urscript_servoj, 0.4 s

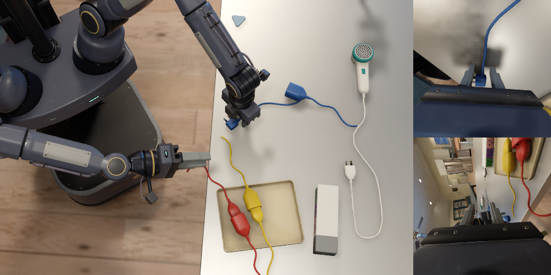R joints -14 59 25 75 63 18 -22, 592 231 160, 32 90 -29, -9 -28 -96, 35. L joints 21 32 0 86 -21 57 90, 485 404 15, 0 -1 -100, 98 18 0, 35. Torso joints 470. Camera 997 73 1401, -34 15 -93, 49 87 -4
servoj([-0.2360, 1.0282, 0.4302, 1.3044, 1.1006, 0.3173, -0.3893]) # right
rq_move(174) # right
servoj([0.3707, 0.5505, -0.0032, 1.5006, -0.3719, 0.9941, 1.5658]) # left
rq_move(173) # left
set_torso([0.470])

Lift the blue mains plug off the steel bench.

rq_move(254) # left
